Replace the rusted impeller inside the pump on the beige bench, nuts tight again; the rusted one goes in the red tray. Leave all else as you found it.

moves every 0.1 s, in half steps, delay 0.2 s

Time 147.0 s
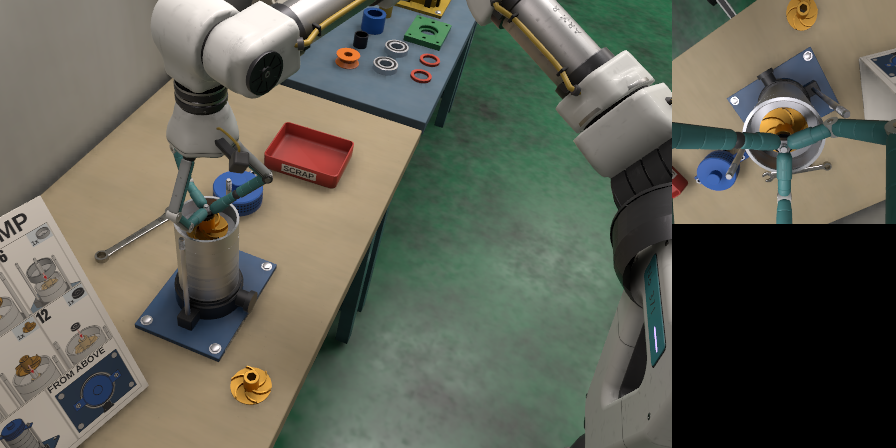C546 R474654400500600500407500464009t500490667i509505666m491506666e551570449

R501498498500346500500
R501498498500346500500
R501498498500348500500e496528507
R501498498500348500500
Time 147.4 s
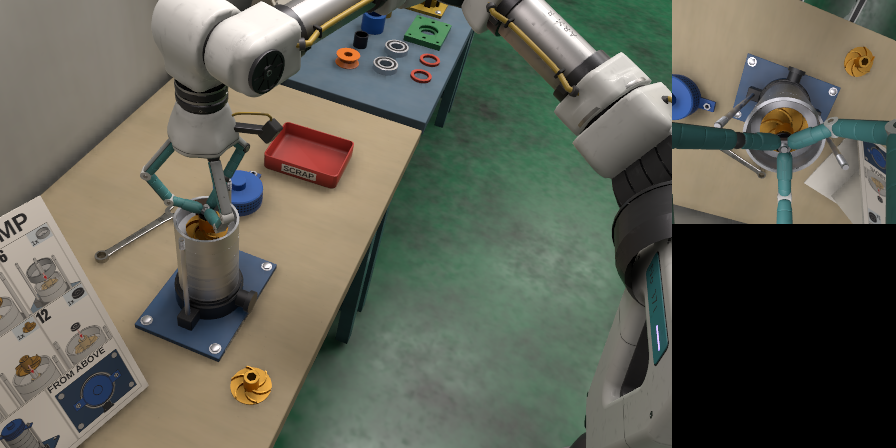C546 R474654400500600500458500409009t500490666i509505666m491506667e551573451

R502498500500346500500e497520505
R502498500500346500500
R501498498500346500500
R501498498500346500500e497522505
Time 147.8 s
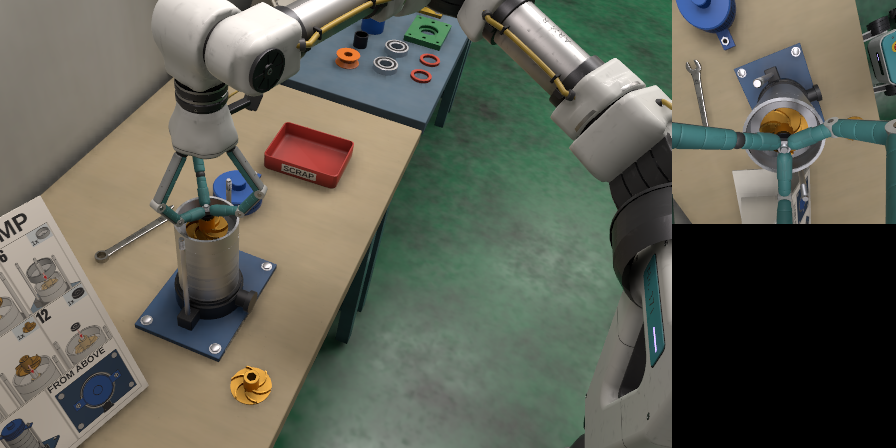C546 R474654400500600500542500409009t500490666i509506666m491506667e551577452

R501498498500346500500
R501498498500354502500t500503498i496497497m505497497e499518504
R501498498500396502500t500501499i498499499m502499499
R501498498500442502500t500499500i500501500m500501500
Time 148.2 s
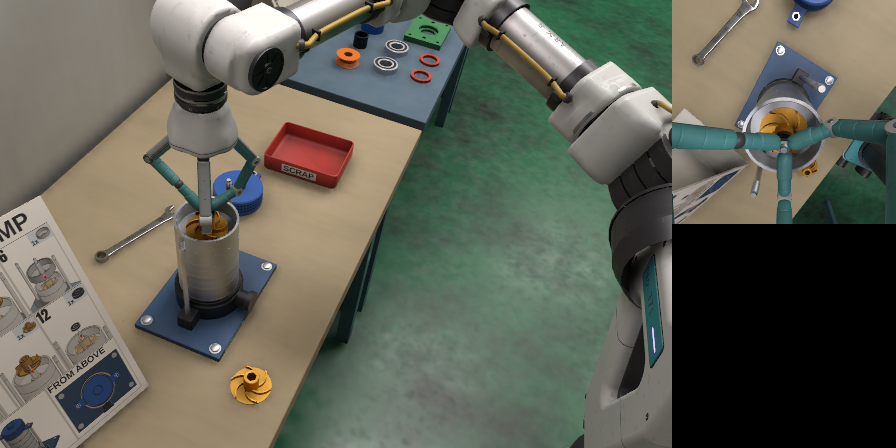C546 R474654400500600500597499474009t500490666i509505666m491506667e550581452

Rt500499500i501501500m499501500
Rt500498500i502501500m498501500
Rt500498500i503501500m498501500
Rt500494500i505502500m495503500
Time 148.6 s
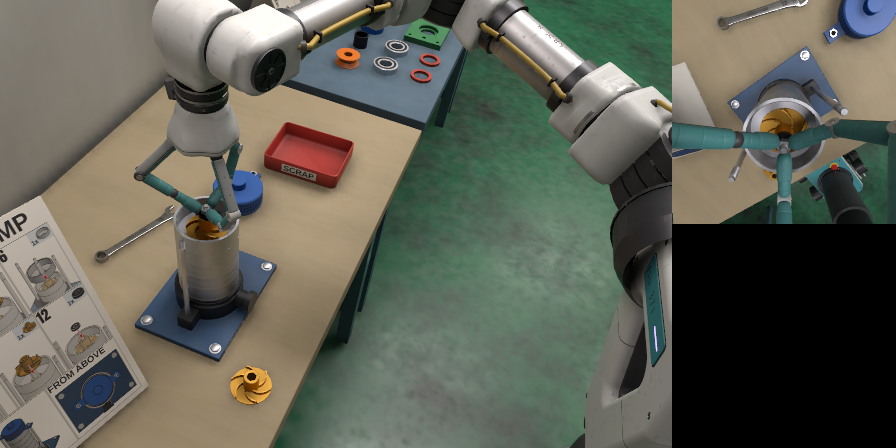C546 R474654400500600500600500509012t500488667i510507666m489507667e550582453

Rt500494500i505503500
Ri504502501
hold
Rt500499501
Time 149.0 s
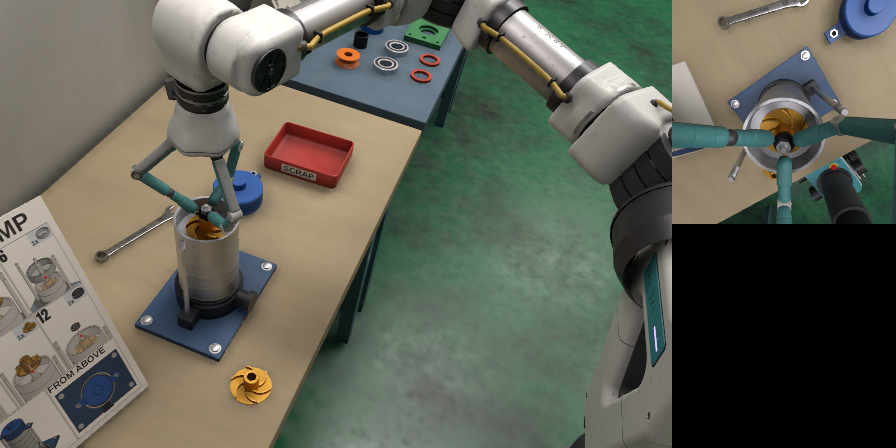C546 R474654400500600500600500509023t500482667i515509666m484509667e550582453

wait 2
R501498498500548500500
R501498498500596500500e501488498
R501498498500634500500
R501496498500648500500e501478494
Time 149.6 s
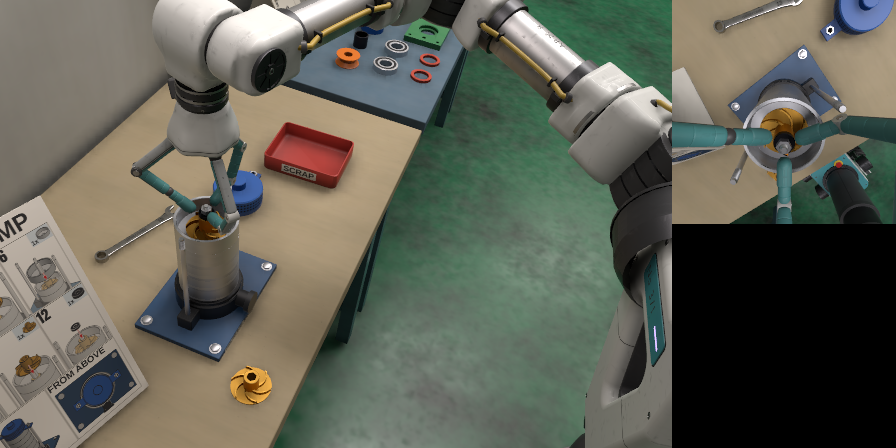C546 R474654400500600500600500497026t500480668i516509667m484510667e550582453

R501496498500652500500
R501496498500652500500
R501498498500652500500e501482496
R503498497500654500500
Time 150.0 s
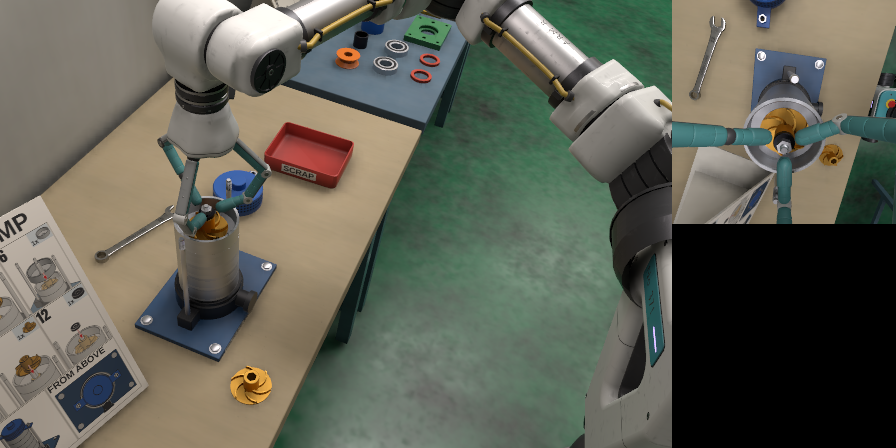C546 R474654400500600500565500424026t500480668i516509667m484510667e550579452

R501498498500654500500e503478493
R501498498500654500500
R500496498500652500500e502476491
R501496498500652500500
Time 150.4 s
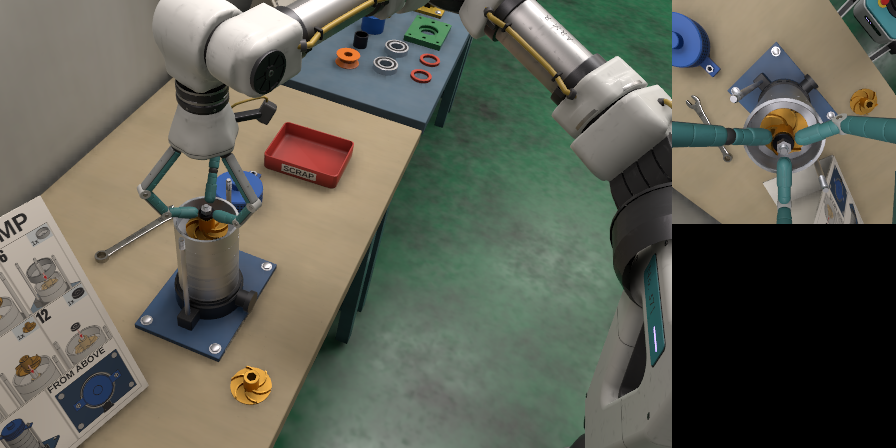C546 R474654400500600500484500401026t500480668i516509667m484510667e551576451

R501496498500654500500e502476491
R501498498500654500500
R501498498500654500500e504474491
R501498498500652500500
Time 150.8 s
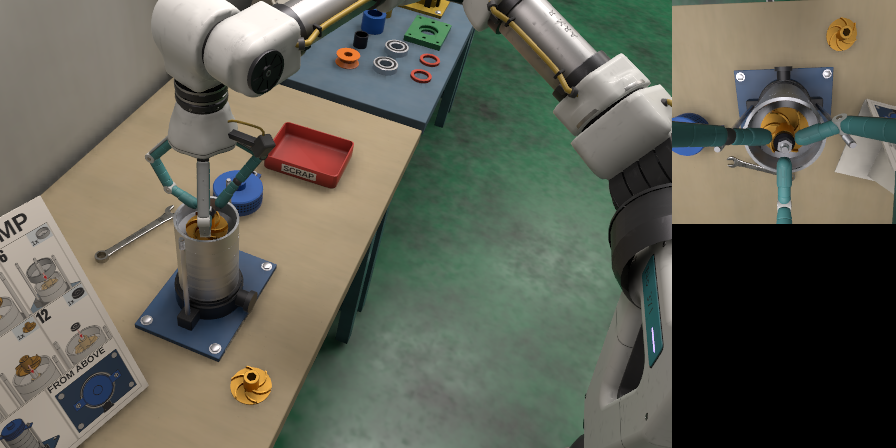C546 R474654400500600500409500459026t500480668i516509667m484510667e551570449

R501498498500652500500e505470488
R501498498500654500500
R501496498500654502500e505466485
R501496498500654500500
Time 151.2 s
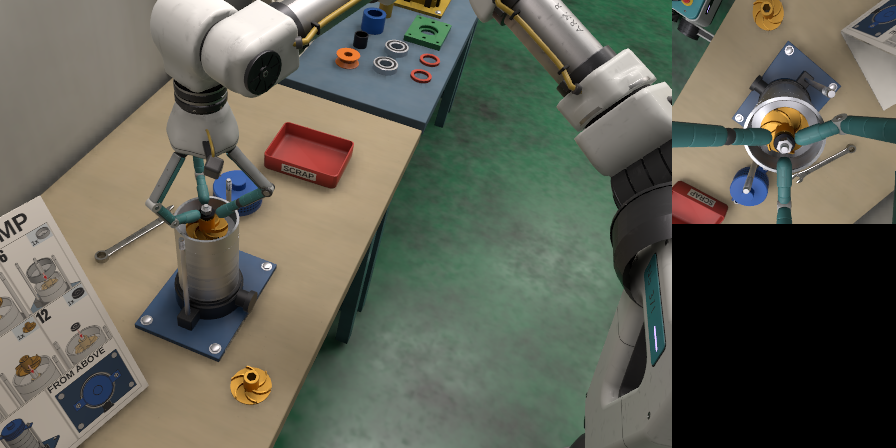C546 R475654400501600500405501533026t500480668i516509667m484510667e552567448

R501496498500652500500e502468481
R501498498500652500500
R501498498500652502500e503464477
R501498498500646500500
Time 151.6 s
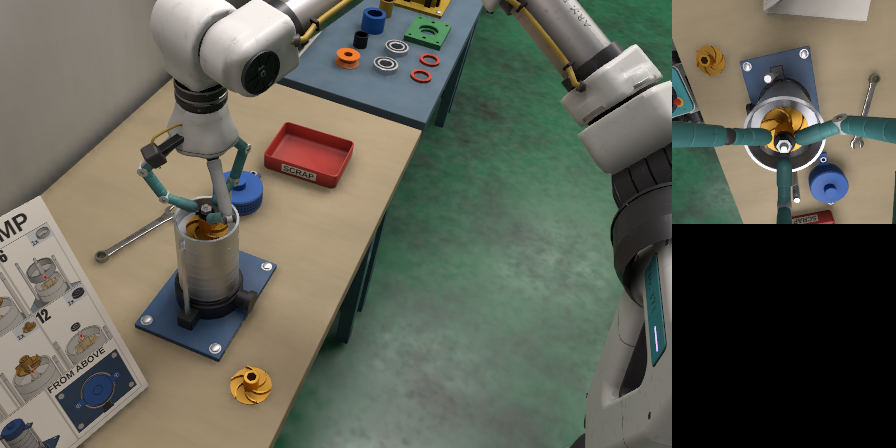C546 R474654400500600500464501593026t500480668i516509667m484510667e552561445

R501496498500606500500
hold
R501498498
hold
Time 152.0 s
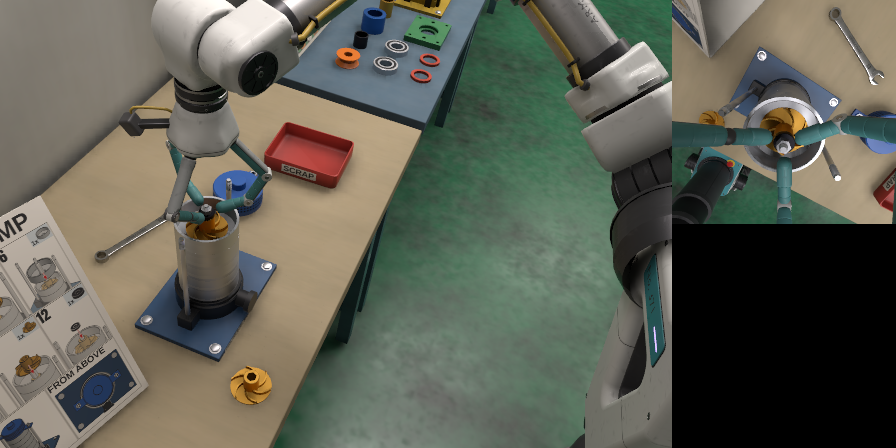C546 R474654400500600499536500593026t500480668i516509667m484510667e553555441

hold
hold
Rt500505500i496498501m504497501
hold
Rt500505500i496497500
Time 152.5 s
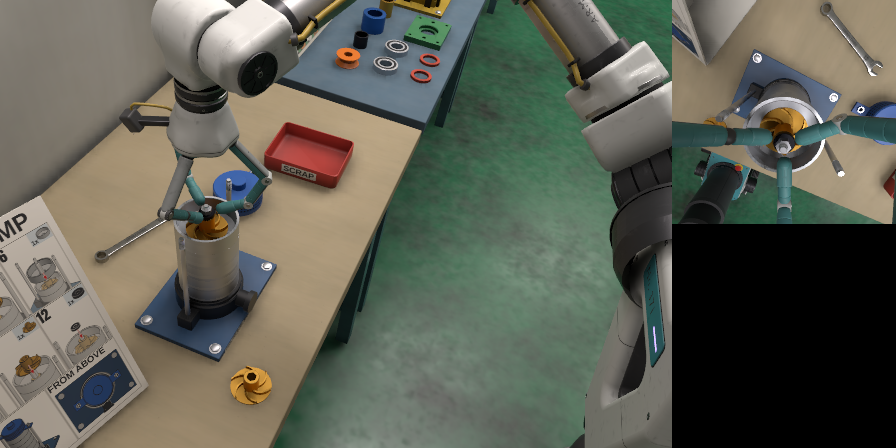C546 R474654400500600499541500591025t500480668i516509667m484510667e553555441

Rt500505500i495497500m505497500
Rt500505500i495497500m505497500
Rt500502500i499500500m501500500
Rt500502498i498499498m502499498
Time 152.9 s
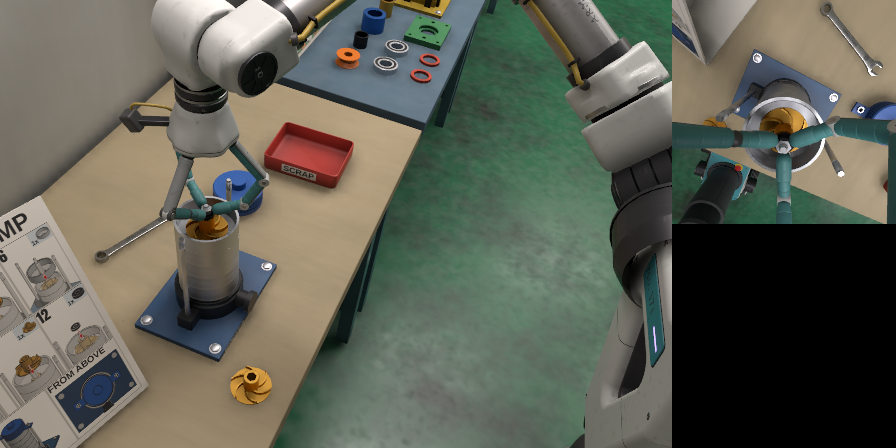C546 R474654400500600499541500591012t500487668i510506668m489506668e553555441

Rt500504496i495497495m505497495
Rt500506496i493496495m508496495
Rm507496496
R501496498500474500500
R501496498500428500500i493496497e497520513
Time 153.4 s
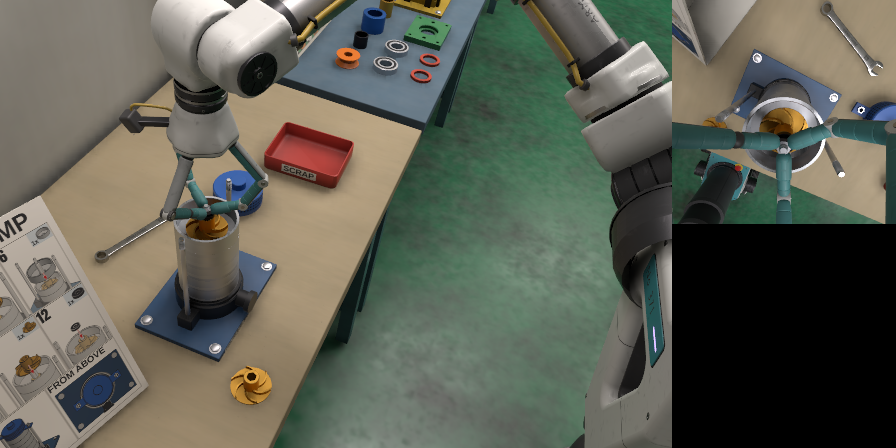C546 R474654400500600499541500591009t500489666i509505666m490505667e553555441

R501496498500386500500
R501496498500360502500e495538524
R501496498500350502500
R501496498500346500500e497540523
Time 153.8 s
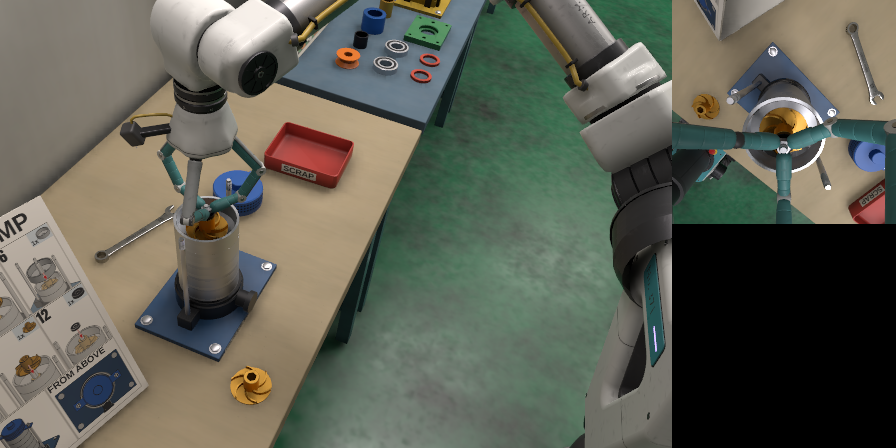C546 R474654400500600500501500600009t500489666i509505667m490506667e553557443

R501496498500346500500
R501496498500346500500e498532517
R502498500500346500500
R502496500500346500500
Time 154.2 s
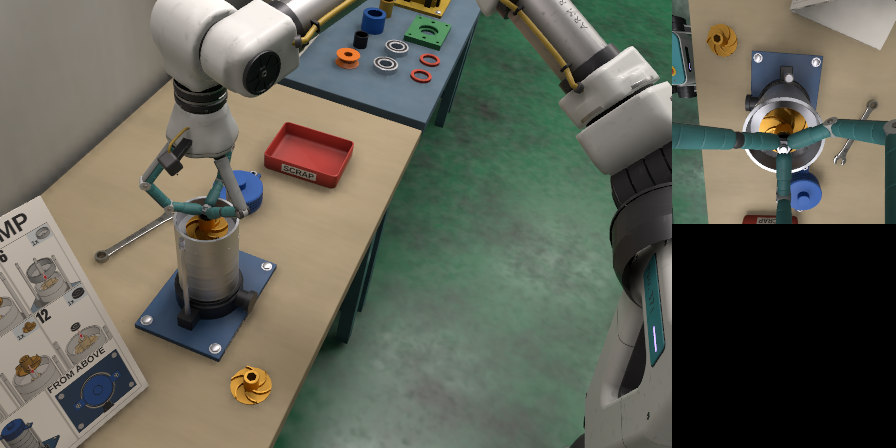C546 R474654400500600500424500565009t500489666i509505667m491505667e552563446

R502498500500346500500e497530513
R502496500500346500500
R502496500500346500500
R501496498500346500500e496528509
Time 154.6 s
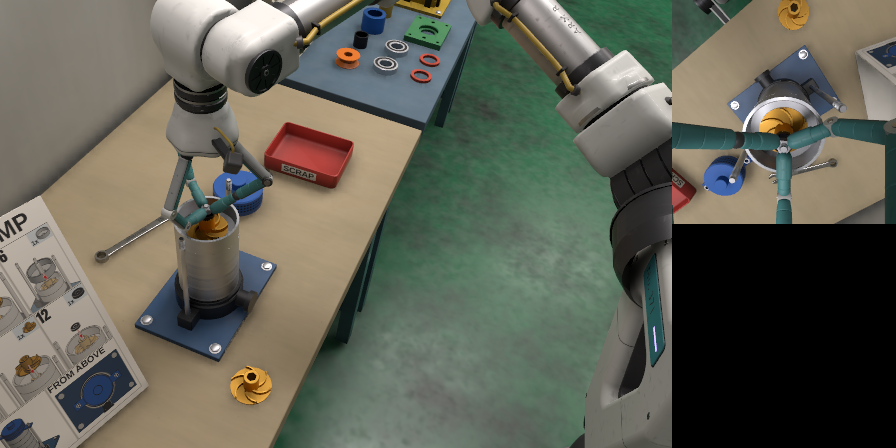C546 R474654400500600500401500483009t500489666i510505667m491506667e552569449

R501498498500346500500
R501498498500346500500
R502496500500346500500e496528509
R502496500500346500500
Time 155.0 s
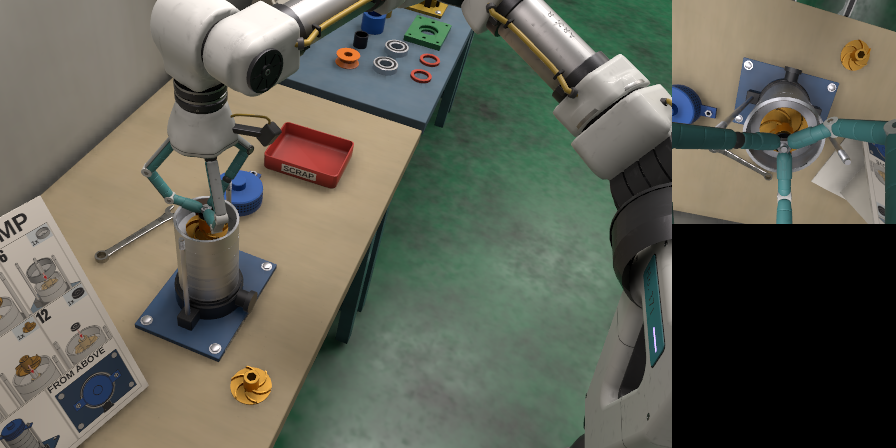C546 R474654400500600500450500413009t500489666i509505667m491506667e551573450

R502496500500346500500e500520508
R502496500500344500500
R501498498500344500500t500504498i493495495m507495496e500524508
R501498498500346500500
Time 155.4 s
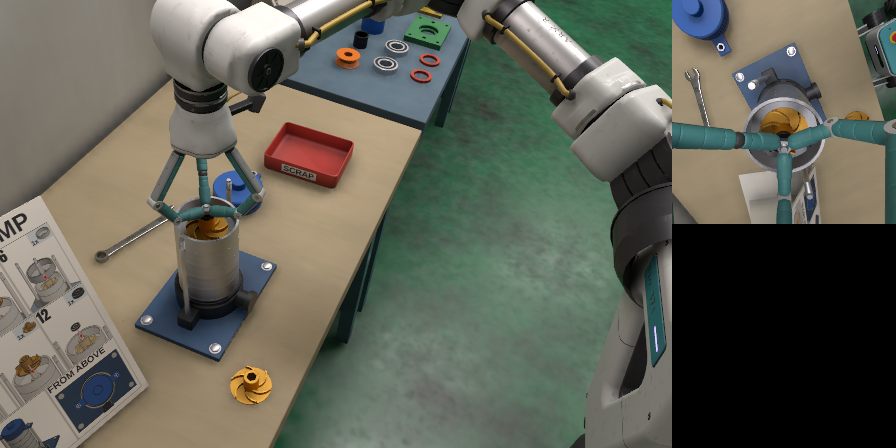C546 R474654400500600500535500406009t500490666i509506667m491506667e551577452

R501498498500372500500t500502499i496498498m504497498e499516504
R501496498500418500500t500501500i500500501m501500500
Rt500499499i501501500m499501500
Rt500498500i502501500m499501500
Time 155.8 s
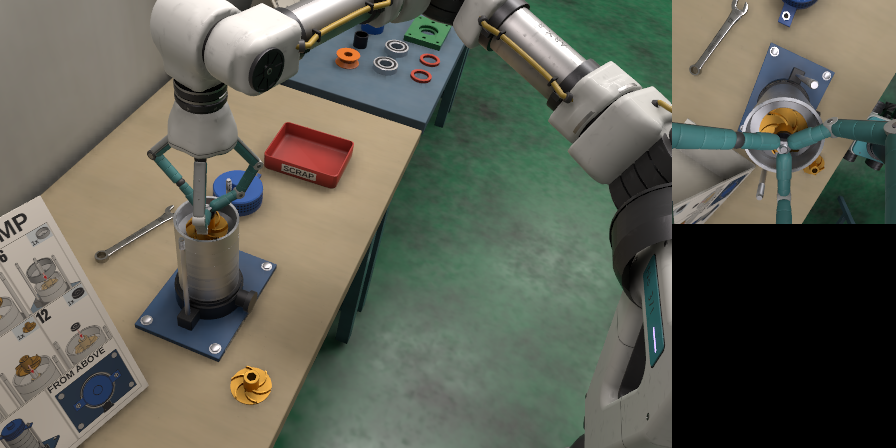C546 R474654400500600500592500460009t500489667i509506667m490506667e550581452

R501498498t500498499i502501499m498501499
Rt500497500i503501500m498502500
Rt500494500i506503500m495504499
Rt500495501m496503500
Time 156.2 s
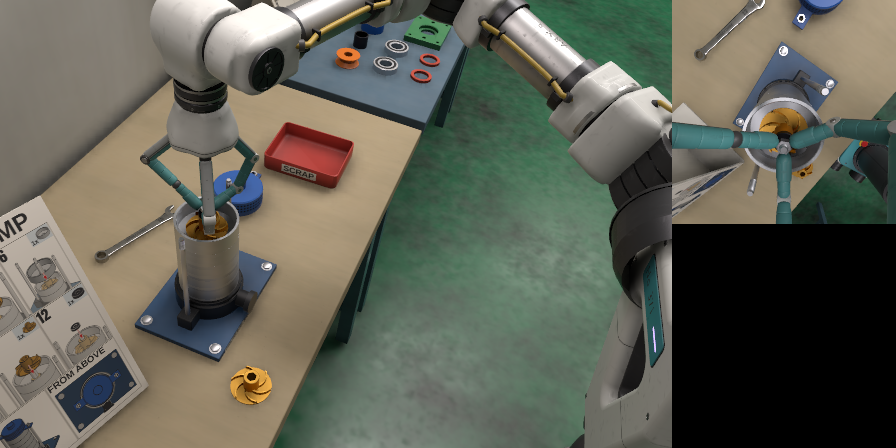C546 R474653400500600500595500470015t500486666i512507667m488507667e550581452

hold
Rt500499501
R501498498500526500500
R501498498500572502500
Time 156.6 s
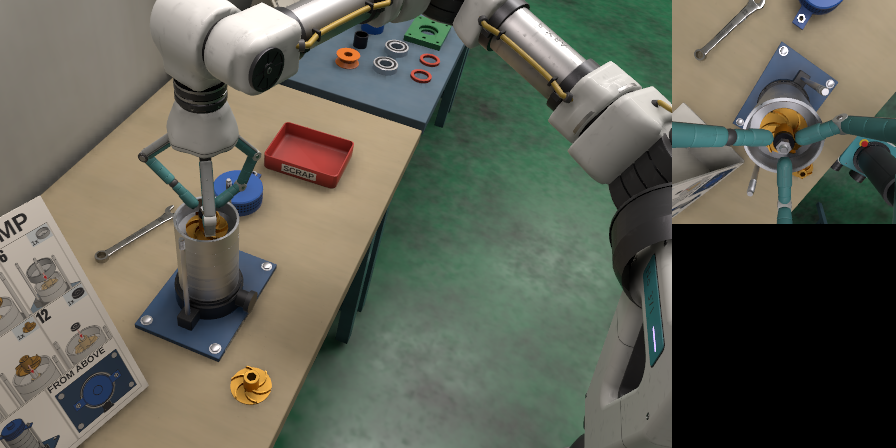C546 R474654400500600500595500470025t500481667i516510667m484510667e550581452

R501498498500614502500e504486499
R501496498500638500500
R501496496500646500500
R501496498500650500500e501480496
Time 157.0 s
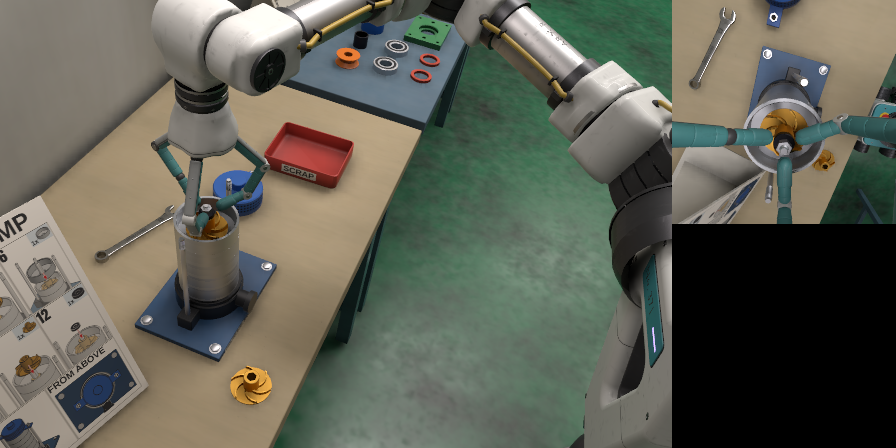C546 R474654400500600500575500434026t500481668i517510667m484510667e550580452

R501498498500650500500
R501496498500652500500e505478495
R501498498500652500500
R501498498500652500500e503478493
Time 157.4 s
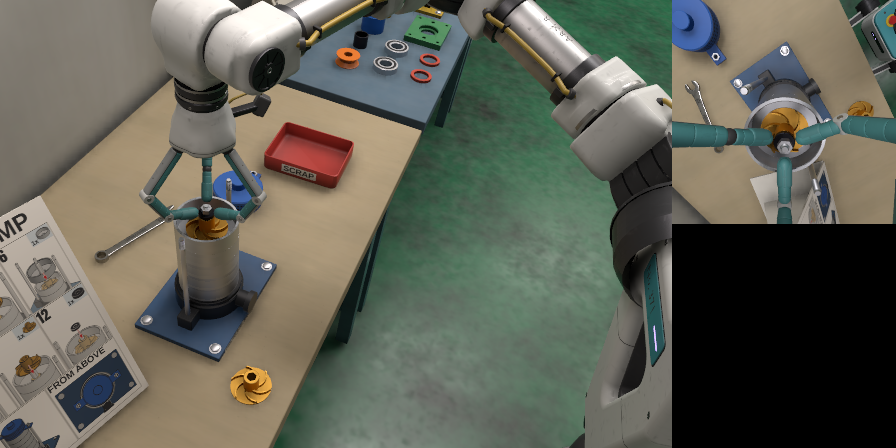C546 R474653400500600500500500400026t500481668i517510667m484510667e551576451

R501498498500652500500
R501496498500650500500e502476491
R501498498500650500500
R501498498500650500500e504474491
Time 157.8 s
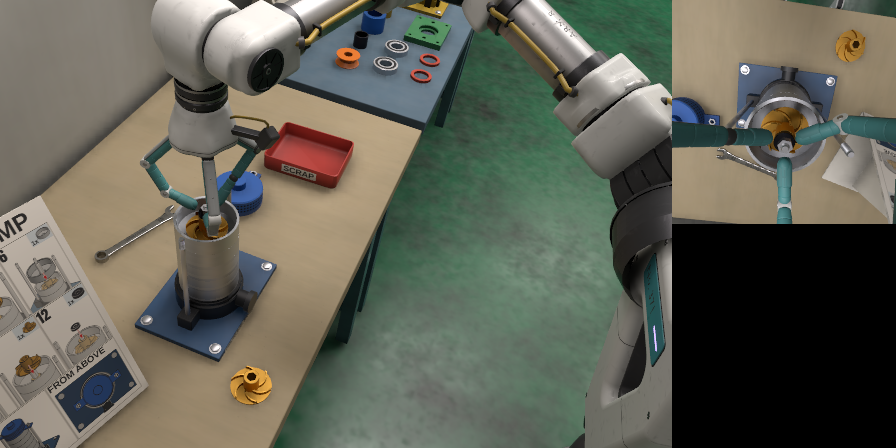C546 R474653400500600500424500435026t500481668i517510667m484510667e551572450

R501498498500652500500
R501496498500652500500e503470487
R501498498500652500500
R501496498500652500500e500470484
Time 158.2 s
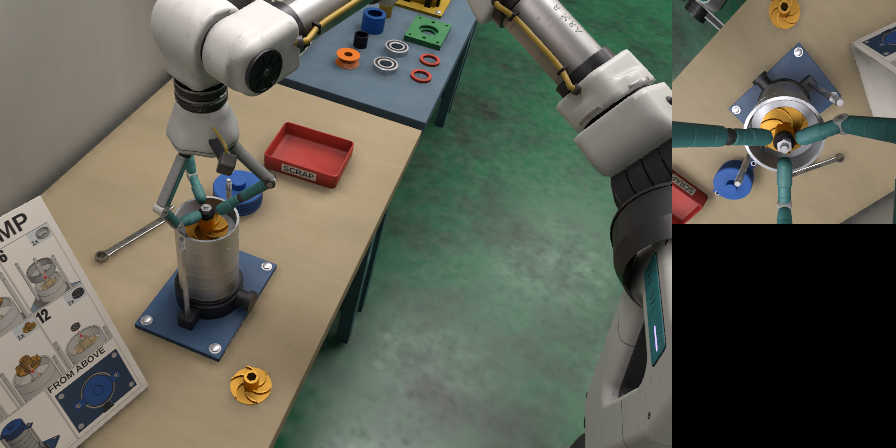C546 R474654400500600500401500515026t500481668i517510667m484510667e552568449

R503498497500652500500
R501496498500650500500e504464481
R501498498500624500500
R500496498502580501500
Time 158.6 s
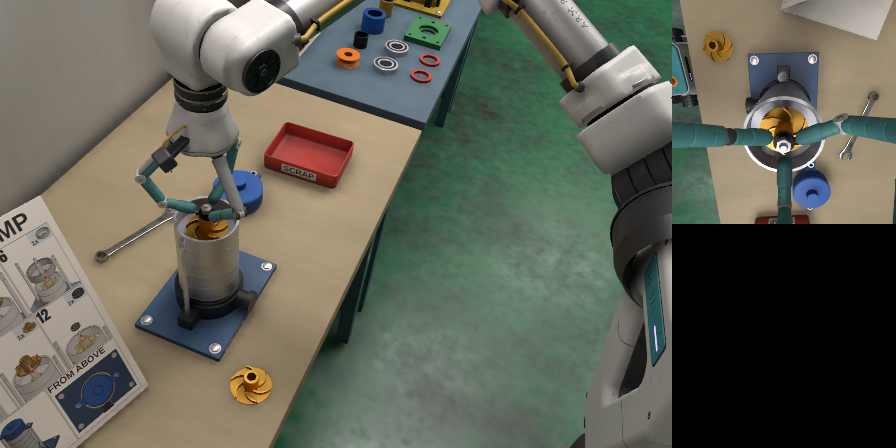C546 R474654400500600500447501585026t500481668i517510667m484510667e552563446

hold
R501498498
R501498498500504500500
hold
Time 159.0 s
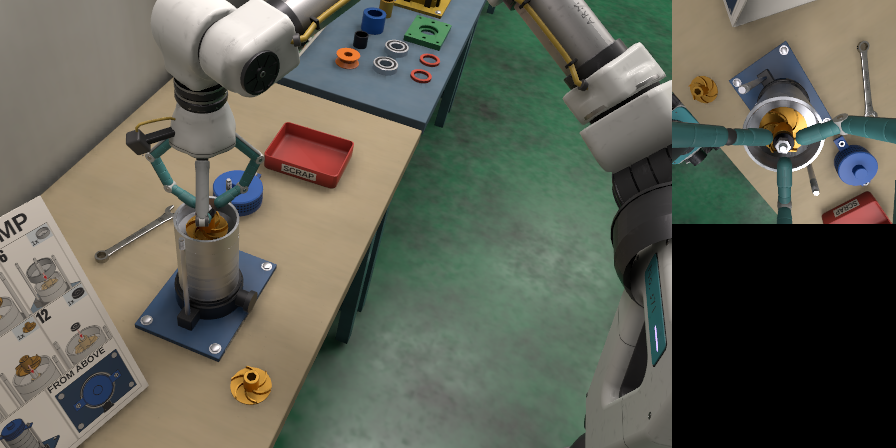C546 R474654400500600500490500599026t500481668i517510667m484510667e553558443

Rt500503500i498498500m502498500
Rt500505500i496497500m504497500
Rt500505500
Rt500505500i496498500m504498500
Rt500505500i496498500m504498500
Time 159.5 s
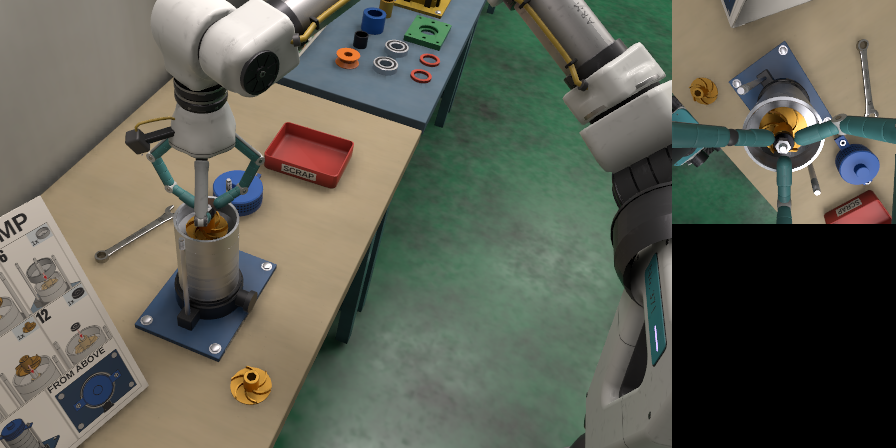C546 R474654400500600500491500600021t500484668i515508667m486508667e553558443

Rt500505500i496498500m504498500
Rt500501499i499500500m500499500
Rt500503497i498499498m502498498
Rt500505496i495497496m505497496
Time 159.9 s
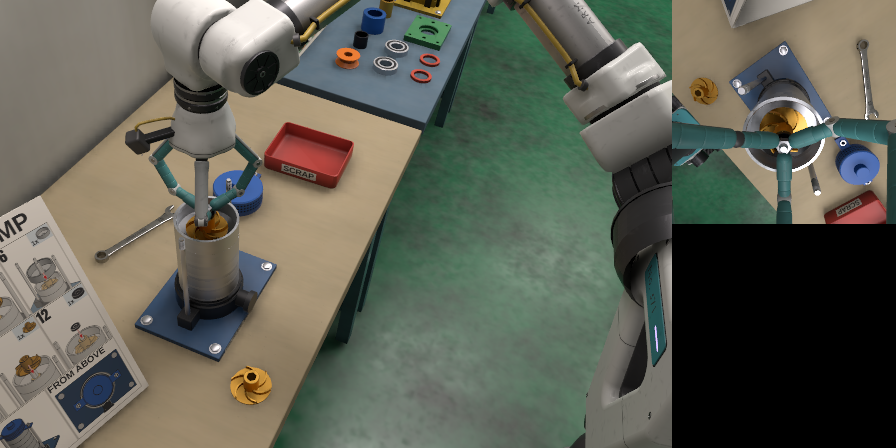C546 R474654400500600500491500600011t500488668i510506667m490506667e552558443

Rt500507496i493496496m507496496
R501496498500492500500i494496497
R501496498500450500500
R501496498500404500500
R501496498500368500500e497538521
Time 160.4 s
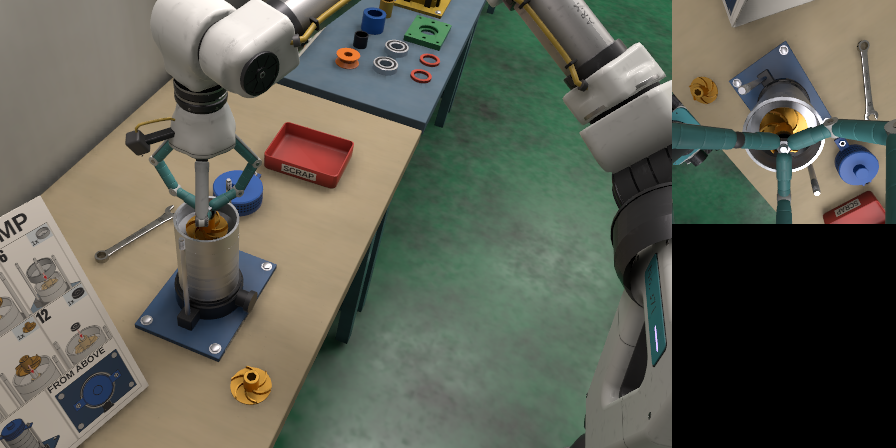C546 R474654400500600500488500599009t500489667i509505667m491505666e552558443

R501496498500352500500e496534517
R501496498500348500500
R501496498500346500500e495534515
R502498500500346500500
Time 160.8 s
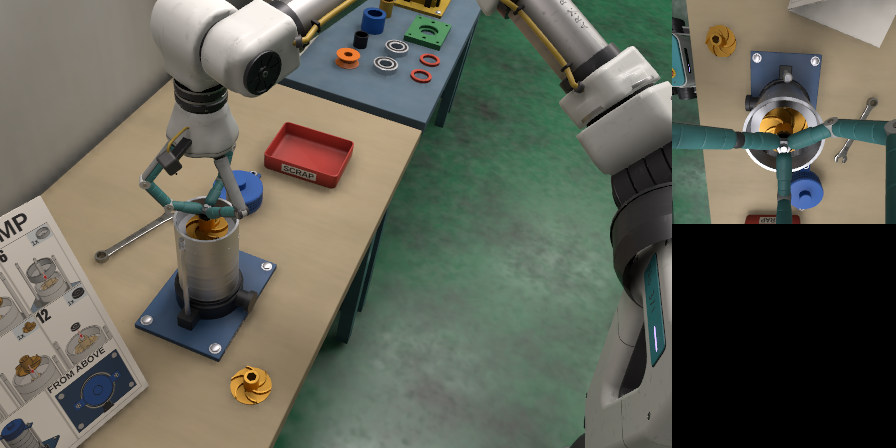C546 R474654400500600500425500567009t500489667i509505667m491505666e552563446

R501498498500344500500e495534514
R501498498500344500500
R501498498500344500500e494530510
R501498498500344500500
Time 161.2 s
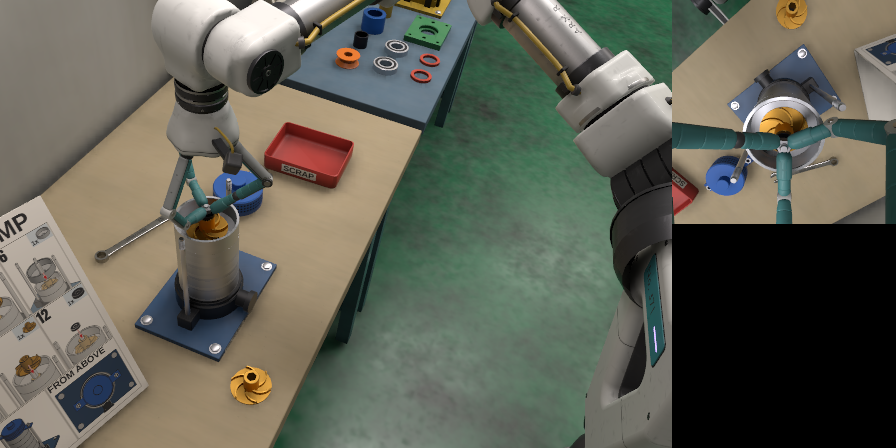C546 R474654400500600500401500485009t500489667i510506667m491506666e552568449

R501496498500344500500e496528509
R502496500502346500500
R502496500502346500500e495522505
R501496498502346500500
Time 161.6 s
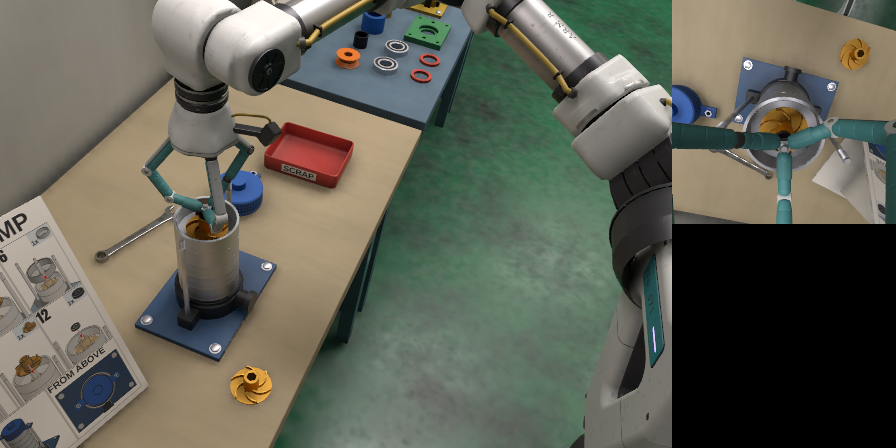C546 R474653400500600500459500409009t500490667i510506667m491506667e551574451

R501498498500344500500
R501498498500344500500e497524507
R501498498500344500500t500505498i494495496
R501496498500346500500e497518503
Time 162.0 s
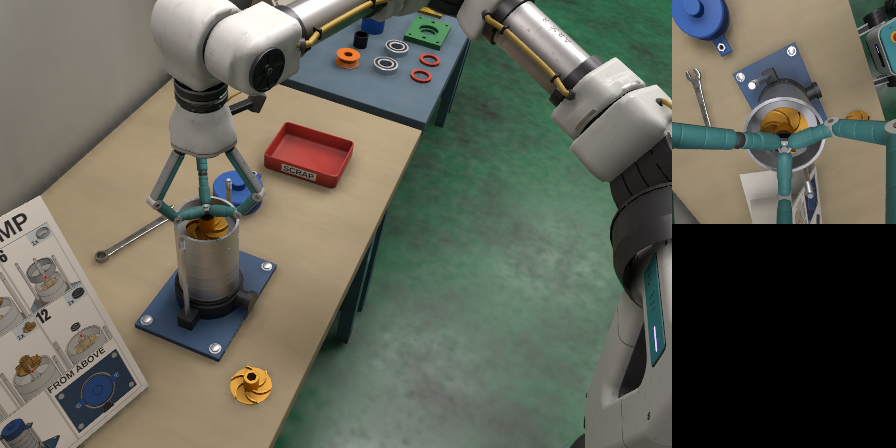C546 R474653400500600500534500406009t500490667i509506667m491506667e551577452

R502496500500346500500
R502496500500344500500
R502498500500352500500t500504498i495497497m505497497e499518504
R501498498500394500500t500501499i499499499m502499499
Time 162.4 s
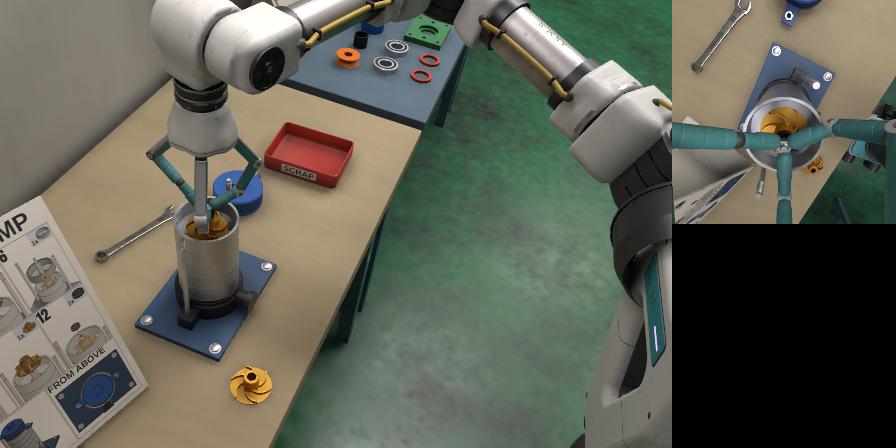C546 R474653400500600500594500467009t500490667i509505667m491506667e550580452

R501498498500442500500t500499500i501500500m500501500
Rt500499500i502501500m499501500
Rt500498500i502501500m499501500
Rt500498500i503501500m498501500
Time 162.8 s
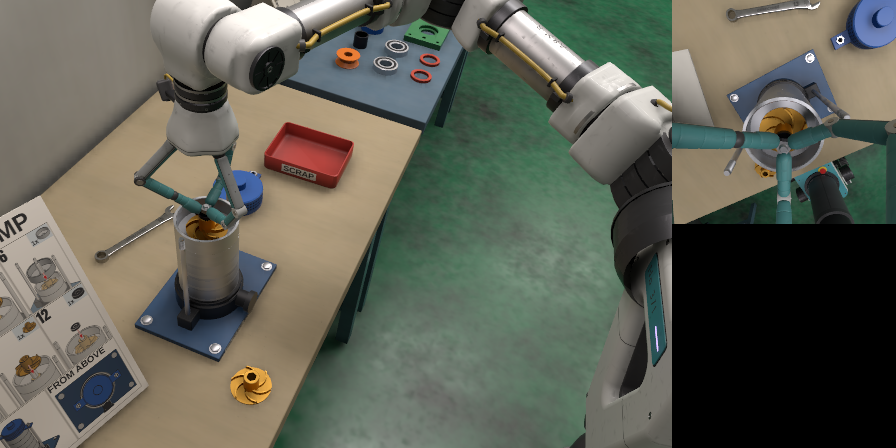C546 R474653400500600500597500522011t500488668i510506667m489506667e550582453

Rt500494500i505503501m496503500
Rt500494500i505503501m495503500
hold
Ri502501500
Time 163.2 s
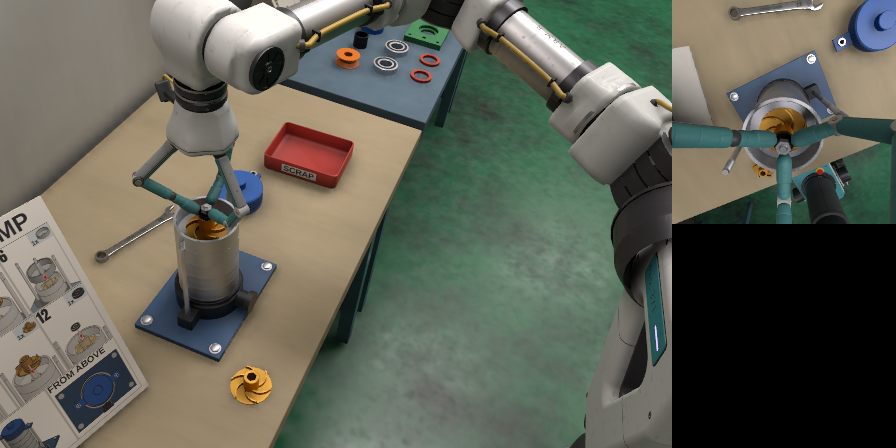C546 R474653400500600500597500524020t500484668i514508667m486508667e550582453

hold
hold
R501496498500548500500
R501496498500598500500
R501496498500634502500e501486498
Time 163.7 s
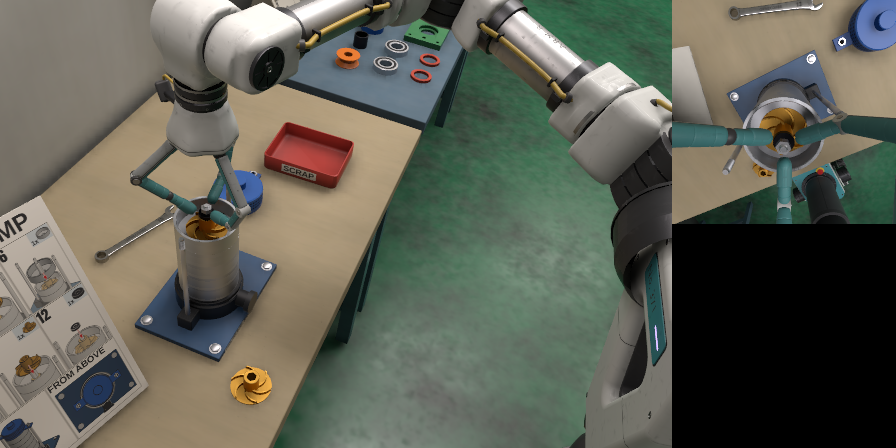C546 R474653400500600500597500523026t500481668i517510668m483510667e550582453

R501498498500648500500
R501498498500654500500e503482497
R501498498500656500500
R501498498502656500500e501478494
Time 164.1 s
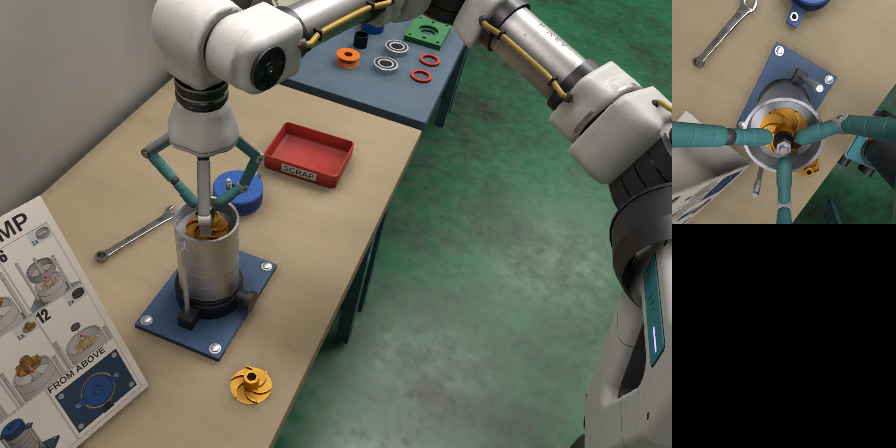C546 R474653400500600500588500452026t500481668i517510668m483510667e550581453

R503498497500654500500
R501498498500654500500e501478494
R501496498500656500500
R501496498500656500500e502474491
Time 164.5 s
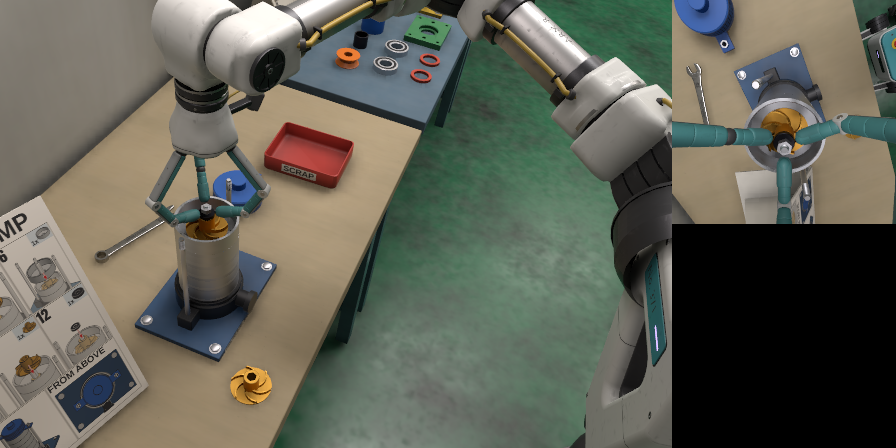C546 R474653400500600500518500402026t500481668i517510668m483510667e551577452

R501496498500656500500
R501498498500656500500
R501498498500656500500e504476493
R501498496500654500500
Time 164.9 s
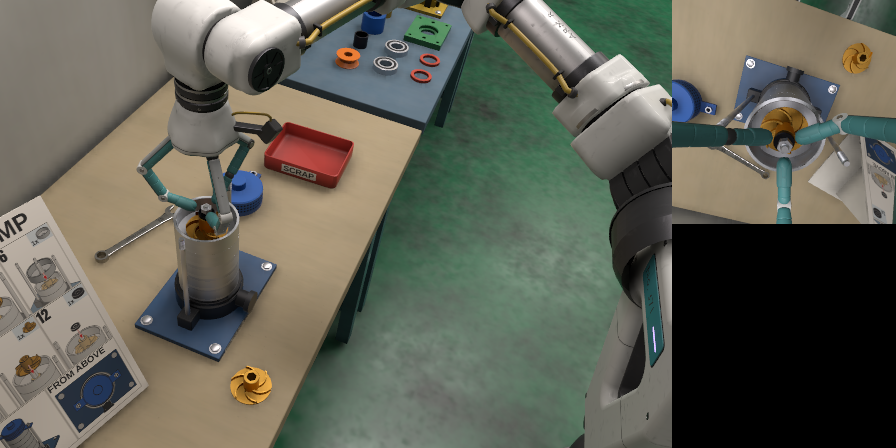C546 R474653400500600500435500424026t500481668i517510668m483510667e551573451

R501496496500654500500e503468487
R501498498500656500500
R500498500500656500500
R502498500500656500500e503472487
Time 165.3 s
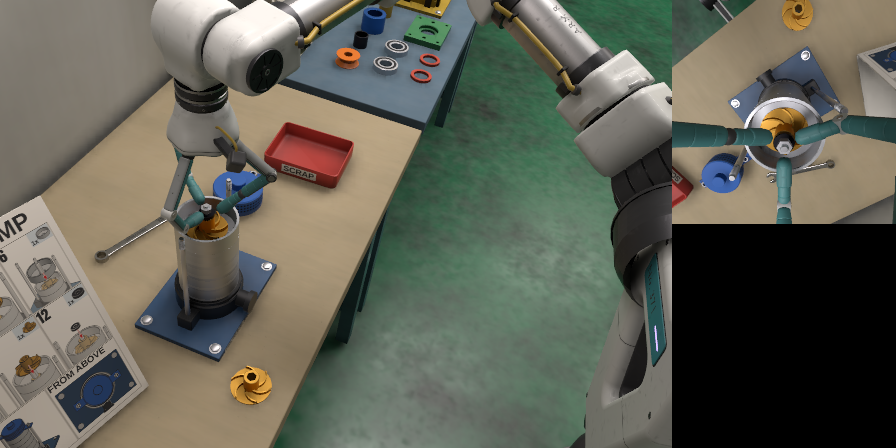C546 R474653400500600500400500501026t500481668i517510668m483510667e551569449

R501496498500654500500
R503496495500654500500e504466483
R501496498500656500500
R501498498500656500500e503464479
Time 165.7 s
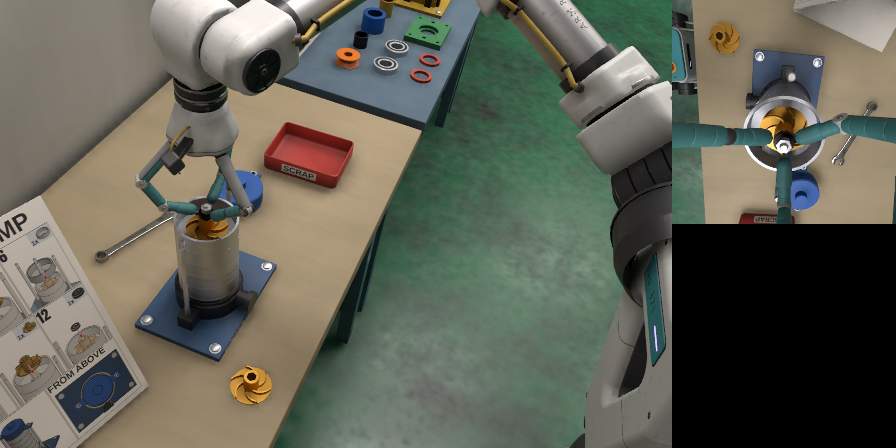C546 R474653400500600500438500578026t500481668i517510668m483510667e552564446

R501498498502648500500
R501496498502606500500
hold
R501498498500524502500
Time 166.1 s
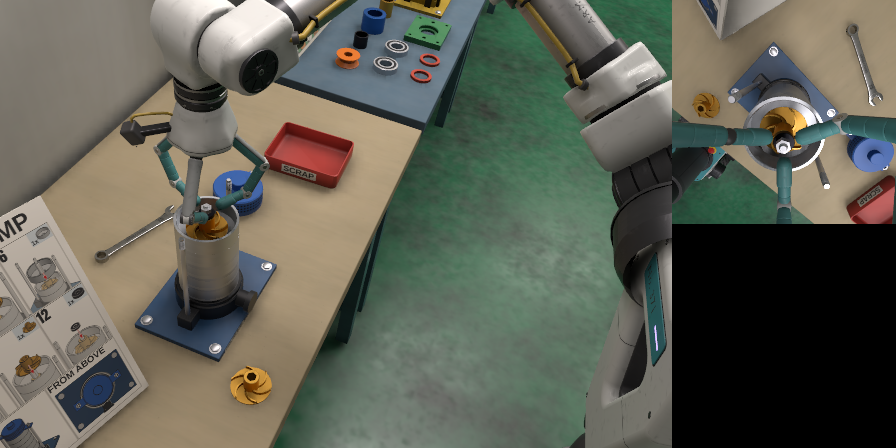C546 R475653400501600500525500597026t500481668i517510668m483510667e553556442

hold
R501498498
hold
hold
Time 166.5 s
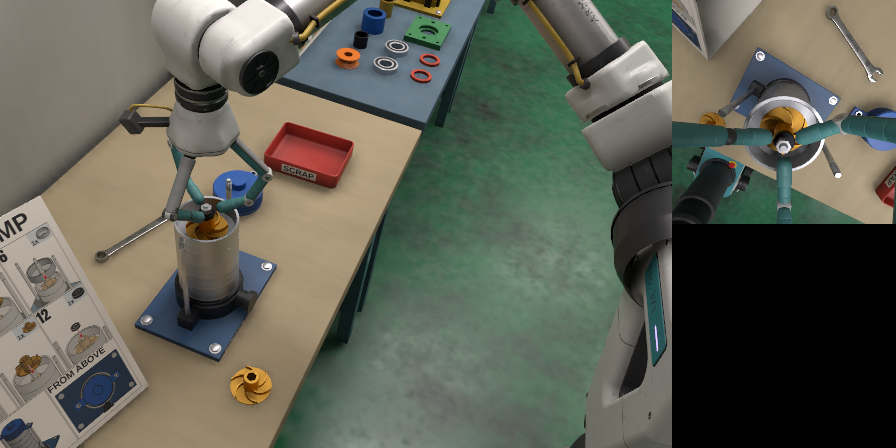C546 R474653400500600500535500594026t500481668i517510668m483510667e553556442

Rt500505500i496498500m504497500
hold
Rt500505500i496498500m504497500
Rt500505500i496497500m504498500
Rt500505500i496497500m504498500
Rt500501500i496497500m504498500
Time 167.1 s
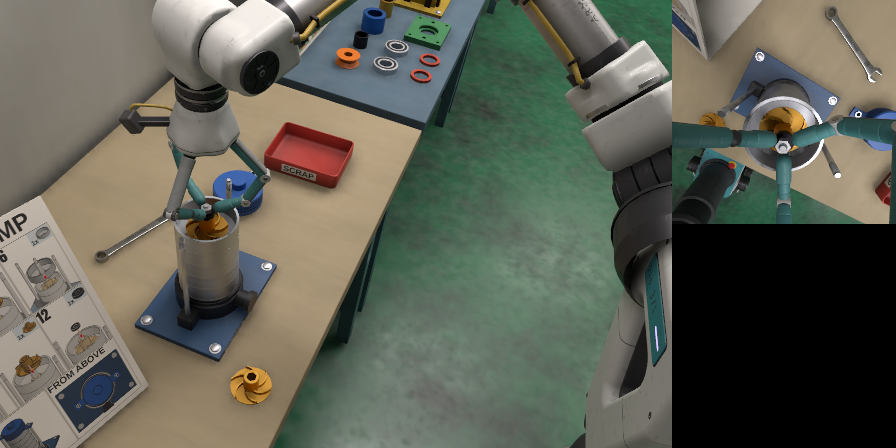C546 R474653400500600500535500594017t500486668i513508667m487507667e553556442

Rt500502498i499500499m501499499
Rt500504497i497498497m504498497
Rt500507496i494497496m506497496
Ri494497496m507496496
R501496498500472500500t500507497i494497497
R501496498500426500500e497522513
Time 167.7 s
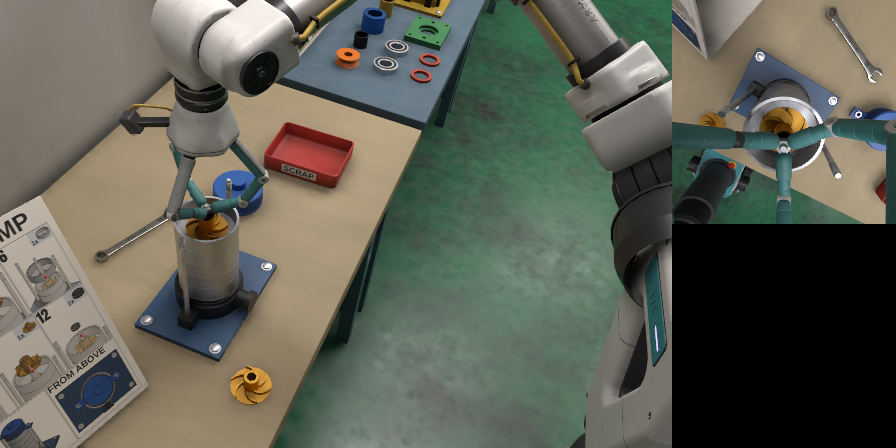C546 R474653400500600500535500594009t500489667i509505667m490506667e553556442

R501496498500382500500t500506497i494496497
R501496498500358500500e497538523
R502496500500348500500
R502496500500346500500e497538521
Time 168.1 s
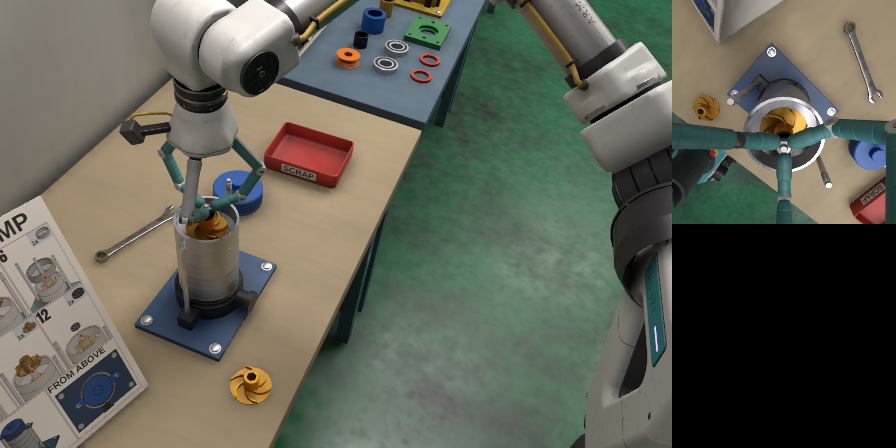C546 R474653400500600500503500600009t500490667i509505667m491506667e553558443

R502498500500344500500
R502498500500344500500e496536517
R501498498500344500500
R501498498500344500500e495534514
